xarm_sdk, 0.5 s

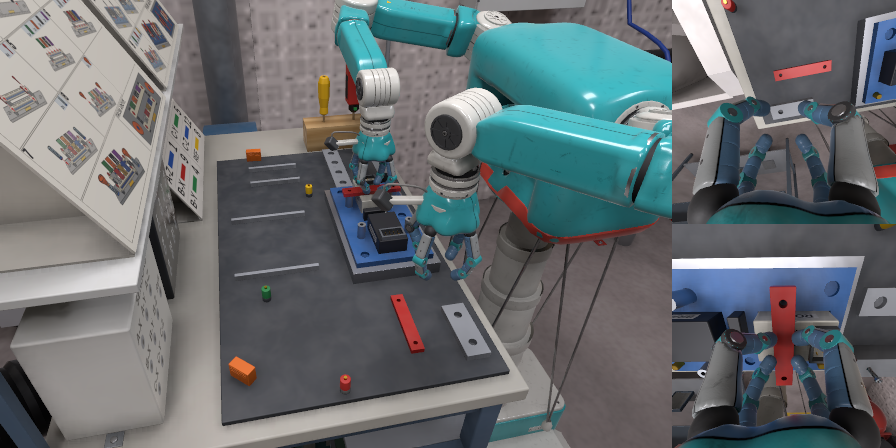R 369 -55 93, 0 0 -100, -72 -70 0, 26, tips 0 -19 121, 20 0 122, 0 21 122, -21 0 122. L 373 303 185, 0 -1 -100, 55 -84 1, 44, tips 0 29 123, 28 0 123, 0 -28 123, -28 0 123. Base. Camera 625 780 636, -17 -79 -60, -98 21 1
right.set_servo_cartesian([369.1, -55.5, 92.8, -180.0, 0.0, -45.9])
right.set_gripper_position(178)
right.move_thumb(0.0, -19.1, 120.9)
right.move_index(20.3, 0.0, 121.5)
right.move_middle(0.0, 20.7, 121.8)
right.move_ring(-20.9, 0.0, 121.8)
left.set_servo_cartesian([373.1, 303.4, 185.1, 179.7, 0.2, 33.2])
left.set_gripper_position(294)
left.move_thumb(0.0, 28.9, 122.9)
left.move_index(28.3, 0.0, 123.1)
left.move_middle(0.0, -28.2, 123.0)
left.move_ring(-28.2, 0.0, 123.1)
base.move(0.0, 0.0, 0.0)

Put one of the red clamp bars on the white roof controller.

right.set_servo_cartesian([369.5, -55.4, 94.0, -179.9, 0.0, -45.9])
right.set_gripper_position(310)
right.move_thumb(0.0, -29.1, 123.5)
right.move_index(29.3, 0.0, 123.3)
right.move_middle(0.0, 29.4, 123.4)
right.move_ring(-29.7, 0.0, 123.4)
left.set_servo_cartesian([382.8, 281.9, 130.4, 180.0, 0.0, -5.4])
left.set_gripper_position(297)
left.move_thumb(0.0, 28.6, 123.6)
left.move_index(28.7, 0.0, 123.2)
left.move_middle(0.0, -28.3, 123.1)
left.move_ring(-28.4, 0.0, 123.3)
